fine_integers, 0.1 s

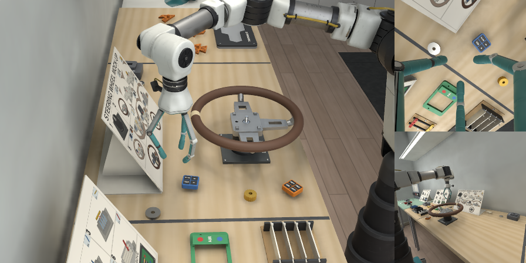R 629 -13 170, -2 0 -100, -99 -13 2, 53, tips 0 -33 199, 29 17 199, -28 17 199. Base. Camera 674 1003 957, -8 -81 -58, -100 8 2
62949,-1333,16965,23546,-20596,-194,5294,0,-3290,19930,2871,1661,19930,-2793,1669,19918,0,0,0

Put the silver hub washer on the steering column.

67636,2864,13838,23867,-20374,-81,5575,0,-3377,19920,3017,1758,19956,-2932,1768,19945,-9,-2,0
